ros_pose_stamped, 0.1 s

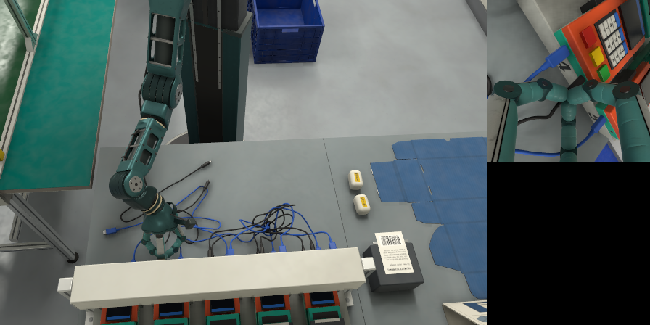R 586 155 51, 56 29 -78, 74 -60 32, 1, tips 0 -10 137, 6 3 134, -9 5 137. Base. Camera 838 427 1086, -50 -15 -85, -35 94 4
pose: {position: {x: 0.5859, y: 0.1548, z: 0.0508}, orientation: {x: 0.828, y: 0.449, z: 0.335, w: 0.009}}
gripper: {position: 0.0012}
thumb: {thumb_x: 0.0000, thumb_y: -0.0098, thumb_z: 0.1370}
index: {index_x: 0.0056, index_y: 0.0032, index_z: 0.1342}
middle: {middle_x: -0.0091, middle_y: 0.0052, middle_z: 0.1370}
base: {forward: 0.0000, left: 0.0000, turn_left: 0.000}

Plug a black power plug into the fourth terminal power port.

pose: {position: {x: 0.5803, y: 0.1511, z: 0.0552}, orientation: {x: 0.829, y: 0.449, z: 0.334, w: 0.009}}
gripper: {position: 0.0248}
thumb: {thumb_x: 0.0000, thumb_y: -0.0225, thumb_z: 0.1378}
index: {index_x: 0.0188, index_y: 0.0104, index_z: 0.1365}
middle: {middle_x: -0.0191, middle_y: 0.0108, middle_z: 0.1363}
base: {forward: -0.0001, left: 0.0000, turn_left: 0.000}
